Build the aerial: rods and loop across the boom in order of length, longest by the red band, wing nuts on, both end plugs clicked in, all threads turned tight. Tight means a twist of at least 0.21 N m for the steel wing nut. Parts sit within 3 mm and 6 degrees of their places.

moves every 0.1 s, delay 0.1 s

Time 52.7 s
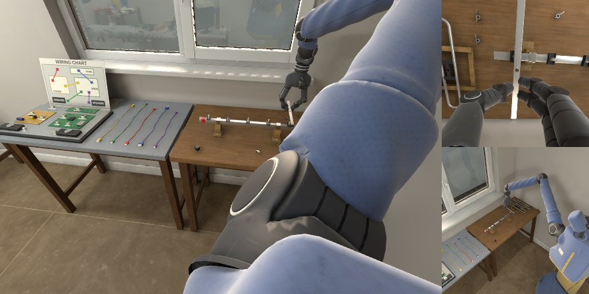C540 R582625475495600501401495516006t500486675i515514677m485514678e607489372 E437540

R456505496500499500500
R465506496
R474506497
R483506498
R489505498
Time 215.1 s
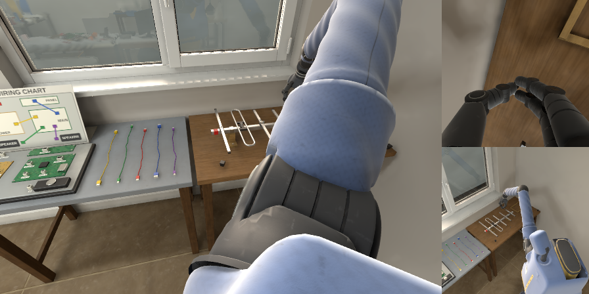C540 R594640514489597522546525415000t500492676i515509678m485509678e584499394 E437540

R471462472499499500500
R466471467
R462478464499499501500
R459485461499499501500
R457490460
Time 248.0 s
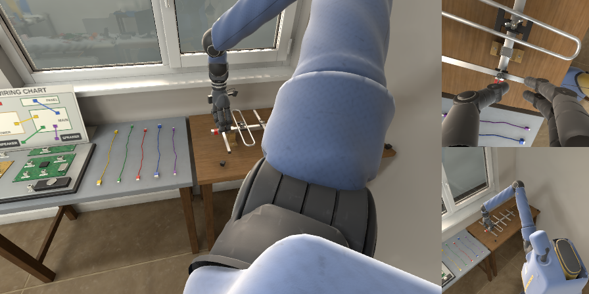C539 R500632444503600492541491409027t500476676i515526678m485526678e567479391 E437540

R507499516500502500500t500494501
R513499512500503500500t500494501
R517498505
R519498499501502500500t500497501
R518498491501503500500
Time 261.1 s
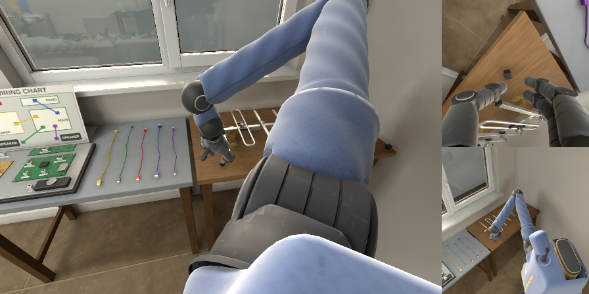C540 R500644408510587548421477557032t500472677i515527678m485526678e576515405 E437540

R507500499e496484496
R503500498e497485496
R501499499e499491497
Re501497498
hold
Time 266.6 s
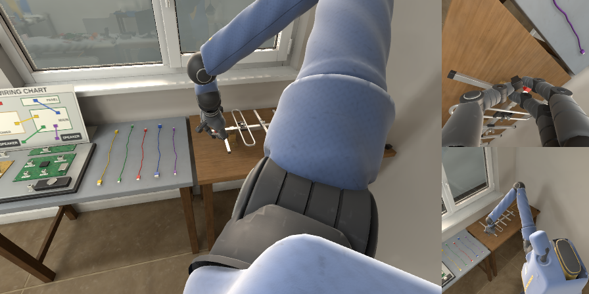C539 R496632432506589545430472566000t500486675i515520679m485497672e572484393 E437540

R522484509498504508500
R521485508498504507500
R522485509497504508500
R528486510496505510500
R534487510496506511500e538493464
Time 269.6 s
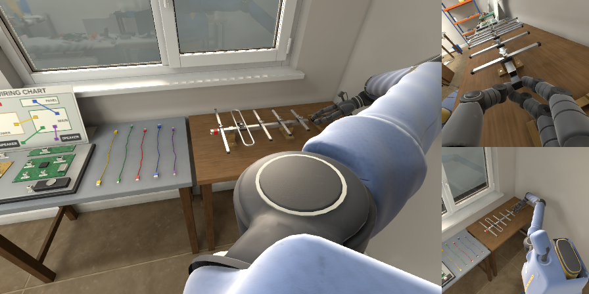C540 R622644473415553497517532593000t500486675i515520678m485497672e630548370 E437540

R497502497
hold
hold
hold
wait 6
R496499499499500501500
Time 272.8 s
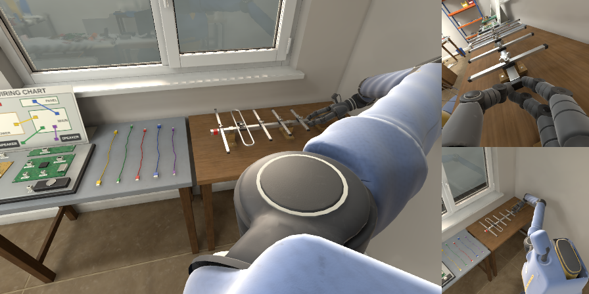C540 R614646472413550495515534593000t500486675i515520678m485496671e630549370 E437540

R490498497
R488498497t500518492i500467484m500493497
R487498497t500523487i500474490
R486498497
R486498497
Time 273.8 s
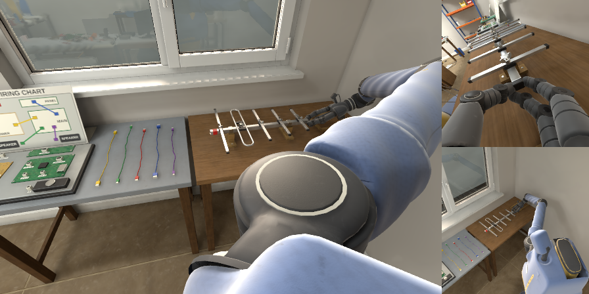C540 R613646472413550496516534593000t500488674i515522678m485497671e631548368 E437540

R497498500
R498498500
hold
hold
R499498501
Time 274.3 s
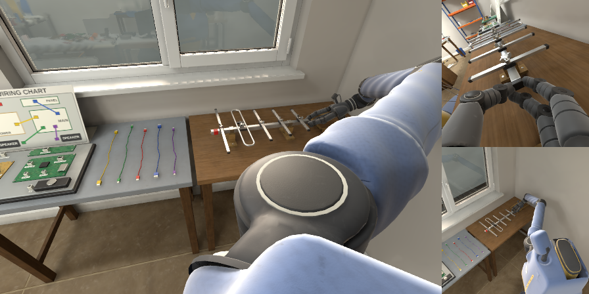C540 R614646472413550496515534593000t500488674i515521678m485496672e630549369 E437540

R500498501
hold
hold
hold
R499498499t500518492i500480494m500495498
Rt500506497i500493498m500498499
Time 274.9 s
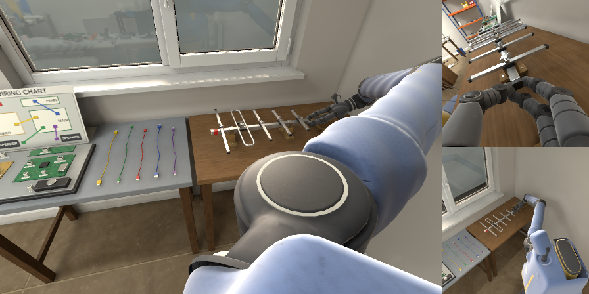C540 R615646472413549495514534593000t500487674i515521678m485496671e630549370 E437540

Rt500499500i500501500m500501500
Rt500498500i500502500m500502500
Rt500498499i500503499m500504500
Rt500497499i500504499m500505500
Rt500490501i500509499m500522504
Ri500506500m500527506
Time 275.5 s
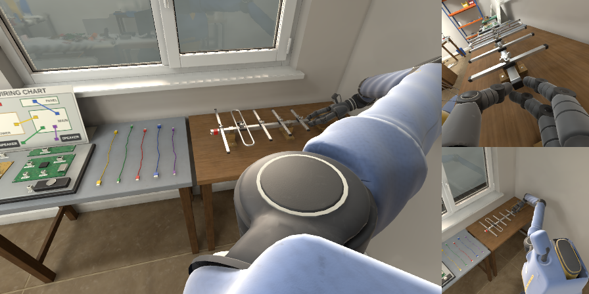C540 R615646472413549495515534593008t500482674i515525678m485500671e630549370 E437540

Rt500492502i500501500m500526506
Ri500497500m500513503
Rm500504501
hold
Rt500499500i500499500
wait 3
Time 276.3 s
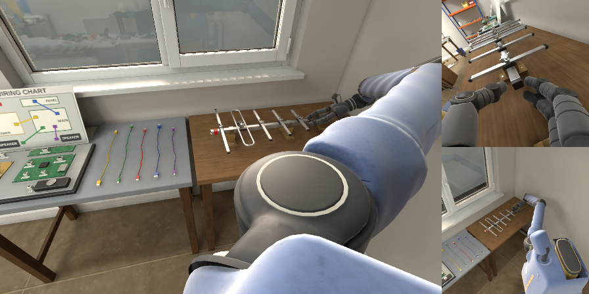C540 R615646472413549495515534593032t500472676i515527678m485526678e630549370 E437540

hold
R497498499
hold
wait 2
R501498499501500499500
R503497499501500498500
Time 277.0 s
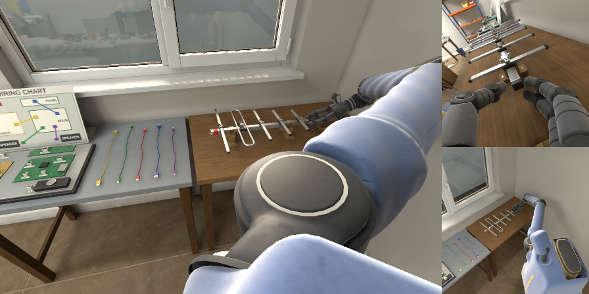C540 R614645472413550495515534593032t500472676i515527678m485526678e630549370 E437540

R506494498501501496500
R509492497502501493500
R513491496504502488500
R515490495506502483500
R515490494508503478500
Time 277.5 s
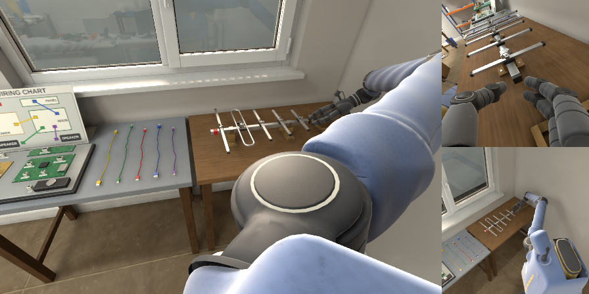C540 R620643472421562500521527594032t500472676i515527678m485526678e632541366 E437540

R514491493509503475500
R513491491510504472500
R512493491511504469500
R512494490511504467500
R512495490511504467500
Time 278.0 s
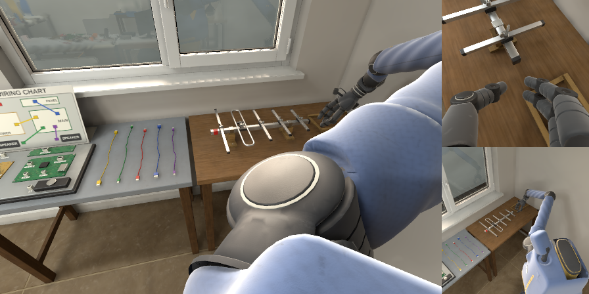C539 R628641469455588515532500595032t500472676i515527678m485526678e637515350 E437540

R514496490511504468500
R516497488511504469500
R521497486509503472500
R527498483507501476500
R534499481504500481500
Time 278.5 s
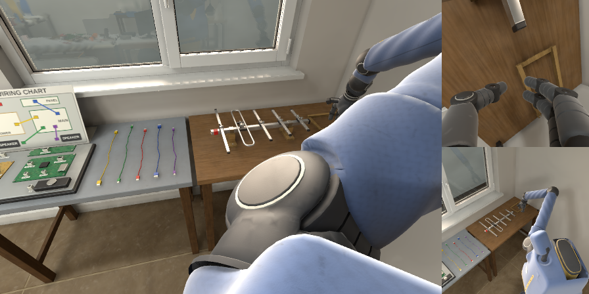C539 R641639463514592536526461589032t500472676i515527678m485526678e634495342 E437540

R542500478501499485500
R547500476498499487500
R549502475496499488500
R548503475495499486500
R546504476494500482500
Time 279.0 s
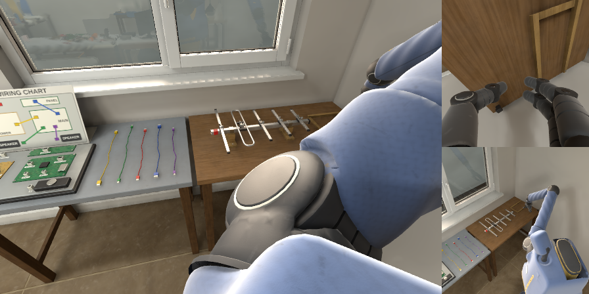C539 R666640451537586536513457590032t500472676i515527678m485526678e632489340 E437540

R542505479493502479500
R538508482493503477500
R532509486494503478500
R525509490495502482500
R519508493496502487500
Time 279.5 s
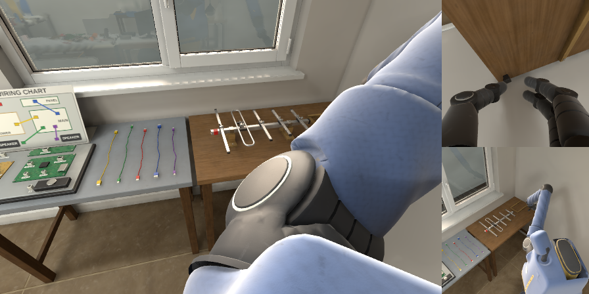C539 R688644441566570526501465594032t500472676i515527678m485526678e624490353 E437540

R512506496498502492500
R506504498499501495500
R503502499
R500501499
hold
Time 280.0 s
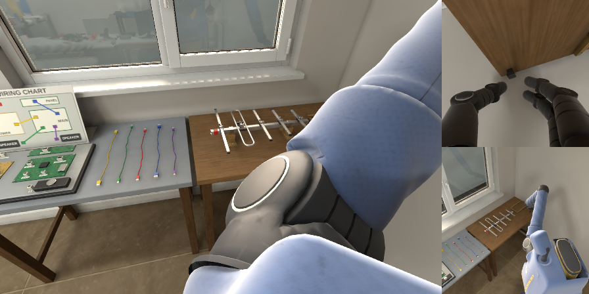C539 R694647440574564523498468595032t500472676i515527678m485526678e621496362 E437540

hold
hold
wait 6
R507505498500500501500
R514512497
R515514499
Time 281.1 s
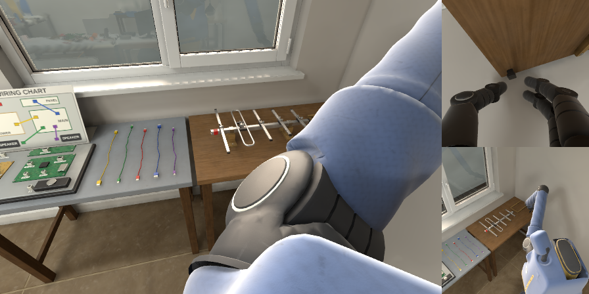C539 R695648439573564522499468595032t500472676i515527678m485526678e621497362 E437540

R512513501
R507509502
R504505501t500503500i500497500m500497500
R502502500t500506499i500495499m500496499
R501501500t500502500i500498500m500498500
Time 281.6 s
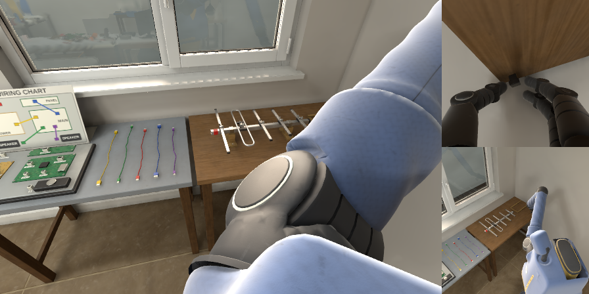C540 R701655440573564522499468595031t500473676i515526678m485526678e622503365 E437540

Rt500508498i500494499m500494499
Rt500499501i500501501m500501501
Rt500506499i500495499m500496499
Rt500500501i500498501m500499501
Rt500503501i500496501m500496501
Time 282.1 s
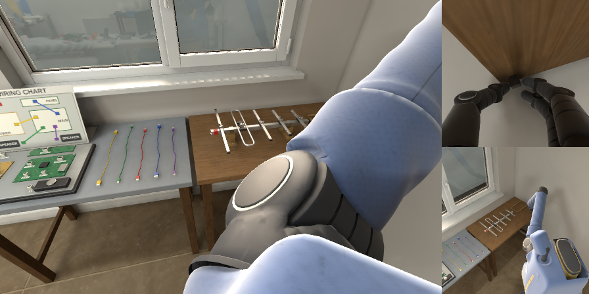C539 R702656440573564523499468595021t500478676i515522678m485522677e622503365 E437540

Rt500503501i500496501
Rt500504500i500494500m500495500
Rt500499500i500499499m500494500
Rm500494500
Rm500495500
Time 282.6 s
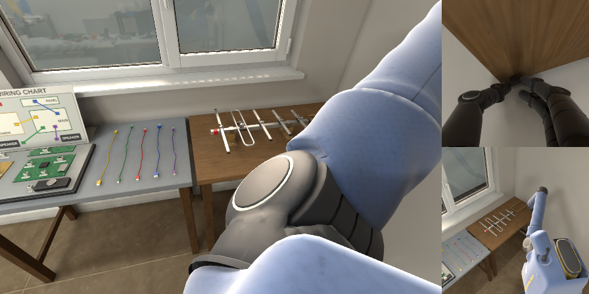C539 R702656440573564523499468595013t500481677i515518679m485516678e622503365 E437540

Rm500494500
Rm500494500
Rt500511496i500492497m500493497
Rt500521491i500484494m500487493
Rt500528486i500477490m500483489
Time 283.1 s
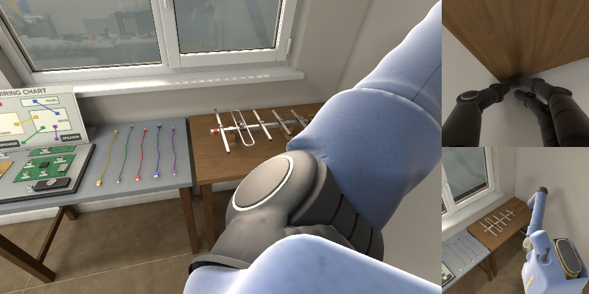C539 R702656440573564523499468595009t500481676i515518678m485507678e622503365 E437540

Rt500524488i500476490m500487493
Ri500472488
Rt500520490
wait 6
R498495500
R496492500500499500500
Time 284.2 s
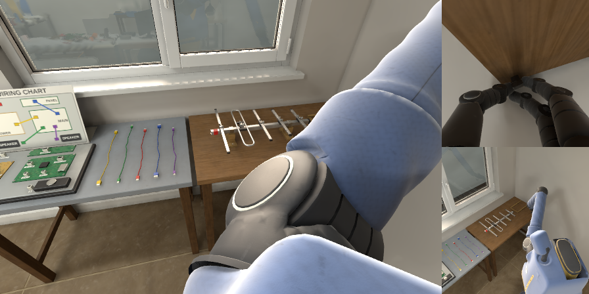C539 R702656440573564523499468595000t500486674i515520678m485497672e622503365 E437540

R491488499499498500500
R486483499497496500500
R478478499493493500500
R468475499490489501500t500520491i500471487
R459475500487485501500
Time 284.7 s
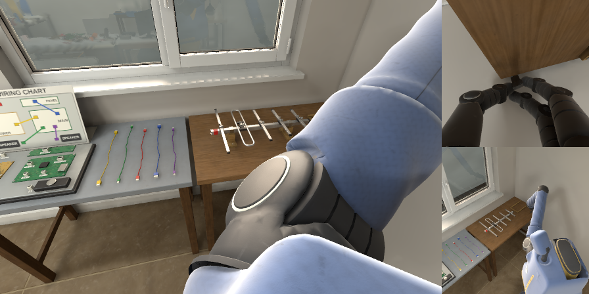C539 R695649440571566524492473596000t500486674i515520678m485497672e620496363 E437540

R453475501485481500500
R447478503483478500500
R444480503481476501500
R443482503482474501500
R442484502483474500500
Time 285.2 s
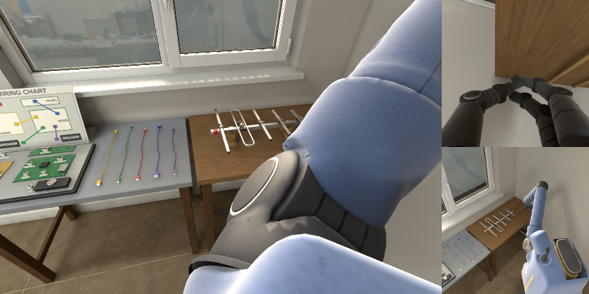C539 R670638441562574528458501591000t500486675i515520678m485497672e611479359 E437540

R441485502484473500500
R441484503485473500500
R442484503485473499500i500470486m500492496e478481500
R442485503486472499500e478482500
R442486502487471499500
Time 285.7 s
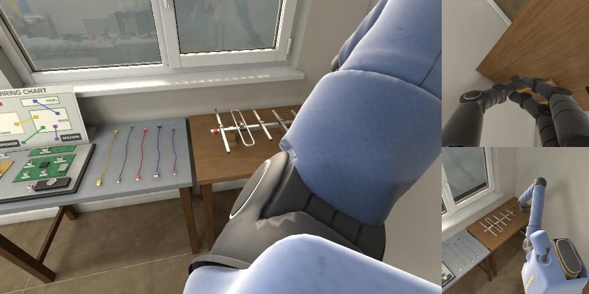C539 R639630443548582532421525557000t500486675i515520678m485497672e599464357 E437540

R442485502489471499500
R442486502490471499500
R442485503490471499500
R442486503491470498500
R442487502493470498500
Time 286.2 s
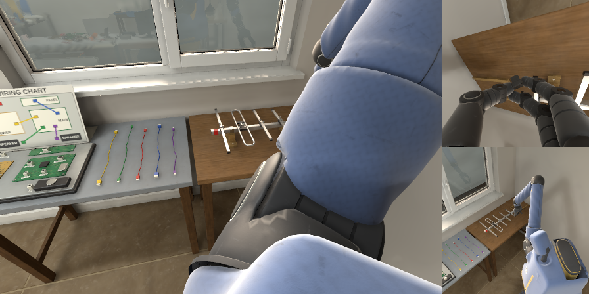C539 R608623444533587535406534503000t500486675i515520678m485497672e589454353 E437540

R443488502494471498500
R446489502495472498500e487493502
R450490502496473498500
R455492501496476498500
R463494501498480498500e508506502
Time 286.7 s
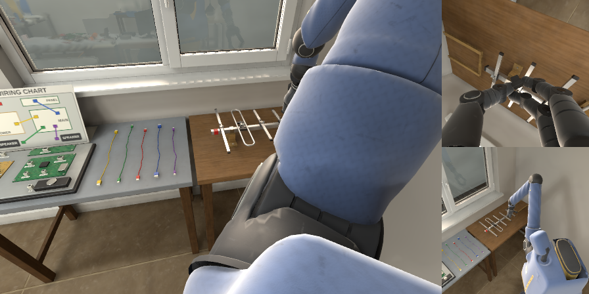C539 R578617445518590539421537452000t500486675i515520678m485497672e581448352 E437540

R471495501499484499500e522512500
R480496500499489500500e523514500
R486497500499493500500t500520491i500469486e518513501
R492498499500496500500e516512502
R495498499e515511502
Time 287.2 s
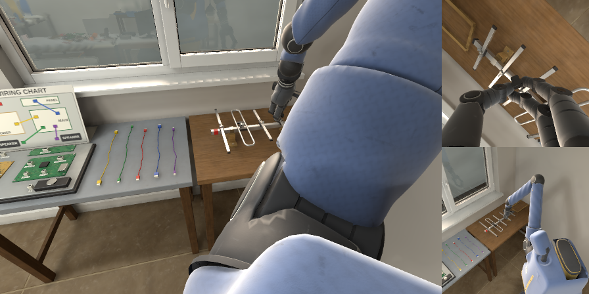C539 R563616446510591540437537432000t500486675i515520678m485497672e587450350 E437540

R498498499500499500500e510508503
hold
hold
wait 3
R501499498
hold
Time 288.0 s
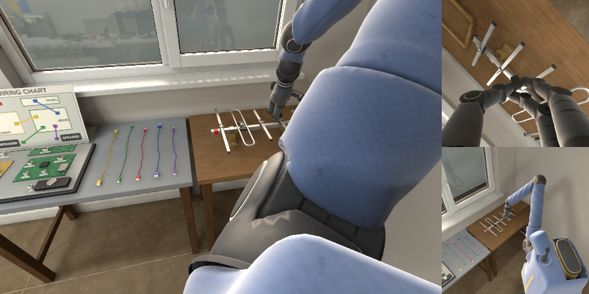C539 R562616446509591540439537430000t500486675i515519678m485496672e591453350 E437540

R501498499
hold
Ri500469485
B500500501
B500500509
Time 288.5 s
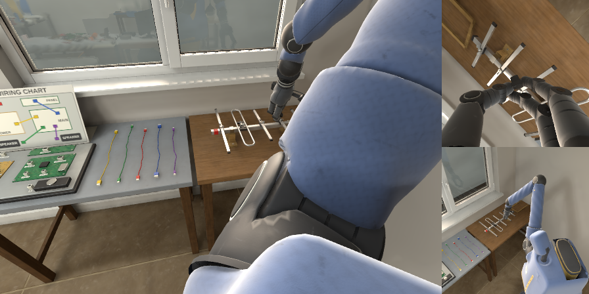C539 R563616446509591540439537430000t500486675i515519678m485496672e592453349 E437540

B500500524
B500500541
B500500554
B500500563
B500500567
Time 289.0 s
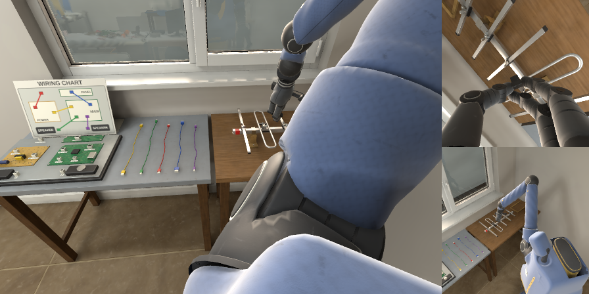C539 R563616446509591540439537430000t500486675i515519678m485496672e594453347 E437540

B500500566
B500500559
B500500547
B500500531
B500500514
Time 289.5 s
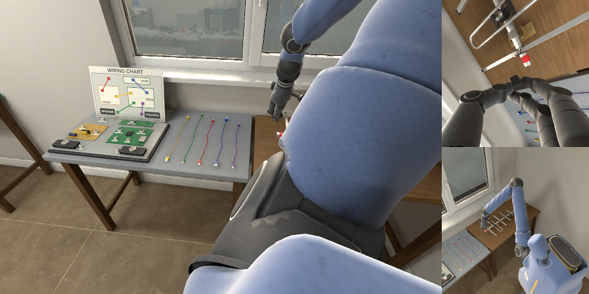C539 R563616446510591540439537430000t500486675i515519678m485496672e593452349 E437540

hold
hold
hold
R499499499
Rt500520491i500468484
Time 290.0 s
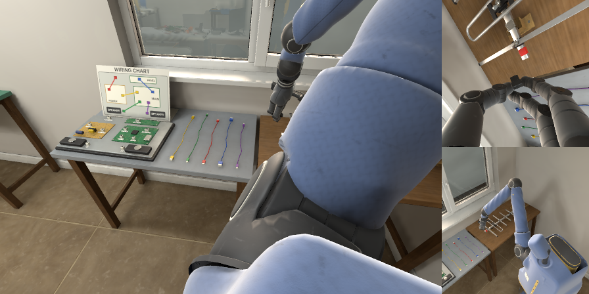C539 R563616446509591540439537430000t500486675i515519678m485496672e591453350 E437540

hold
hold
R500500499499500499500
R499503499497501497500
R497508500493502494500
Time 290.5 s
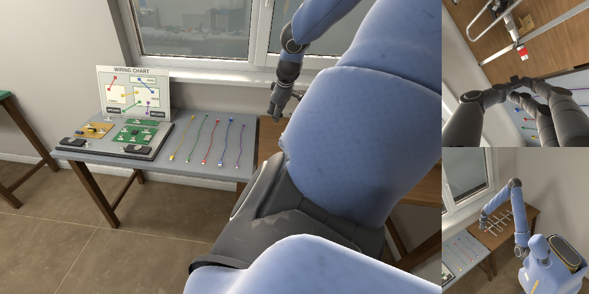C539 R563616446510592539439537430000t500485676i515519678m485496672e591453350 E437540

R497513501490502492500
R496516503488503489500e473518543
R495519502486503488500
R495519501485503488500
R496518501486503488500
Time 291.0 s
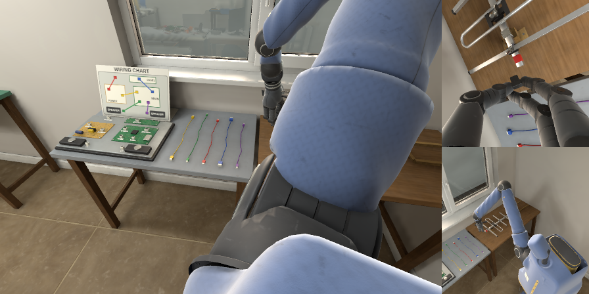C539 R561625447528594518442532425000t500485676i515519678m485496672e577458367 E437540

R496516501488503488500
R497516500488503489500
R498516500488503490500
R499516501489503490500
R499515500490502490500
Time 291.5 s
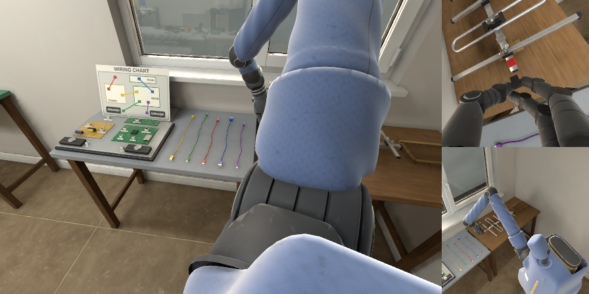C540 R560634447547588495443525422000t500485676i515519678m485496672e557470388 E437540

R500515500490502491500
R501515499491502491500
R503515499491502492500
R504512499493502494500
R504508499496501496500
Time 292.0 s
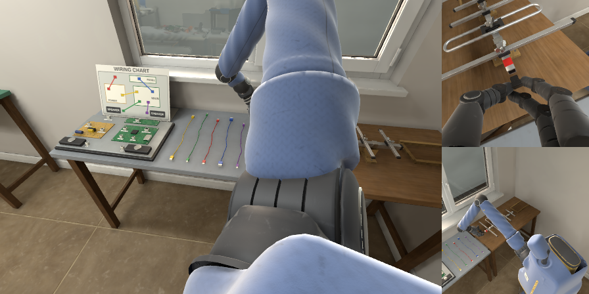C540 R562643447559577478444520420000t500485676i515519678m485496672e540485402 E437540

R503504498
R502501498
R502499498
R501499499500500500500
hold
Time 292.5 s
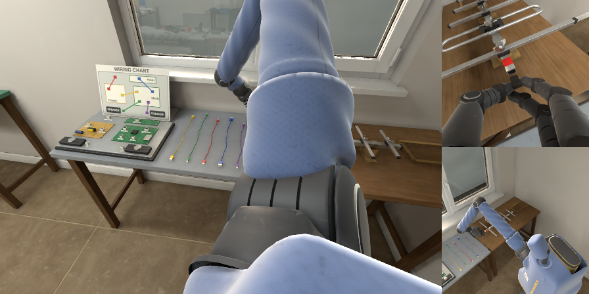C540 R563645447561575476444520420000t500485676i515519678m485496672e536490405 E437540

hold
hold
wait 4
R501498498
R502498497501499500500
R504498497502498501500
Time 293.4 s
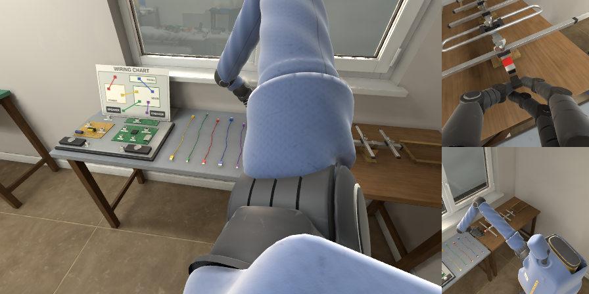C540 R563645446561575476444520420000t500485676i515519678m485496672e536490405 E437540

R506498497503498501500
R506498496503498501500
R505498496
R503498498
R503498499
